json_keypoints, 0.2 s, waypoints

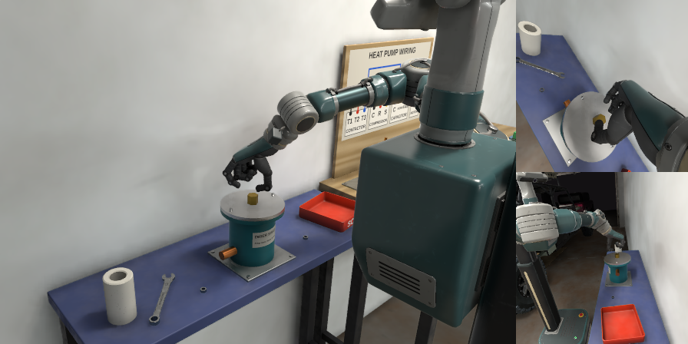R 505 -53 968, 0 1 -100, 89 45 0, 23, tips 17 20 107, 16 73 107, 6 44 74, -10 40 66, -22 39 60. Camera -198 606 1407, 66 -65 -38, -69 -72 2
{"arm": {"points": [506.0, -53.4, 1087.6, 486.2, -62.5, 967.6, 524.7, -43.1, 967.5], "thumb": [16.6, 20.4, 106.6], "index": [16.5, 73.4, 107.3], "middle": [6.4, 43.5, 74.0], "ring": [-10.1, 40.0, 66.3], "little": [-21.6, 39.1, 59.5]}}

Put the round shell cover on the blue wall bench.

{"arm": {"points": [509.4, -69.8, 1082.8, 489.4, -80.1, 963.0, 527.3, -59.9, 962.6], "thumb": [16.0, 20.4, 107.0], "index": [16.2, 73.4, 107.2], "middle": [6.4, 44.0, 73.2], "ring": [-10.2, 39.8, 66.2], "little": [-21.6, 39.4, 59.1]}}
